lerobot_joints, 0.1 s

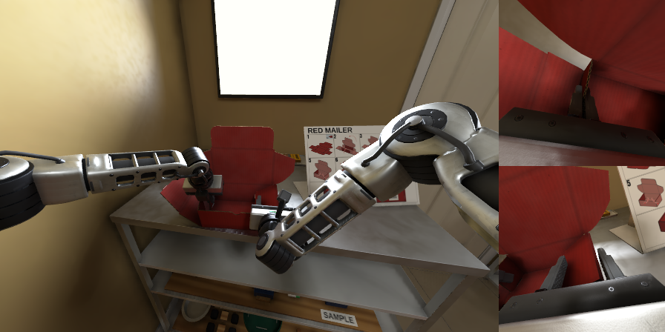R joints 109 6 -140 109 -162 87 143, 555 -79 933, 98 -10 -16, -11 -99 -3, 58. L joints 96 26 -104 79 -106 64 57, 611 122 901, 47 -2 -88, -4 -100 0, 2. Torso joints 350. Base. Camera 129 -2 1256, 90 -2 -43, -3 -100 0
{"right_j1.pos": 109.2, "right_j2.pos": 6.5, "right_j3.pos": -140.4, "right_j4.pos": 109.4, "right_j5.pos": -162.1, "right_j6.pos": 86.8, "right_j7.pos": 142.7, "right_grip.pos": 53, "left_j1.pos": 96.2, "left_j2.pos": 26.3, "left_j3.pos": -103.5, "left_j4.pos": 79.3, "left_j5.pos": -105.6, "left_j6.pos": 63.7, "left_j7.pos": 56.7, "left_grip.pos": 2, "t1.pos": 350.5, "forward.pos": 0.0, "left.pos": 0.0, "turn_left.pos": 0.0}

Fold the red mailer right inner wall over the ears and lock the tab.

{"right_j1.pos": 107.6, "right_j2.pos": 5.5, "right_j3.pos": -141.6, "right_j4.pos": 106.1, "right_j5.pos": -162.6, "right_j6.pos": 86.1, "right_j7.pos": 141.6, "right_grip.pos": 53, "left_j1.pos": 95.9, "left_j2.pos": 25.9, "left_j3.pos": -103.5, "left_j4.pos": 78.5, "left_j5.pos": -104.8, "left_j6.pos": 64.1, "left_j7.pos": 56.0, "left_grip.pos": 0, "t1.pos": 349.3, "forward.pos": 0.0, "left.pos": 0.0, "turn_left.pos": 0.0}
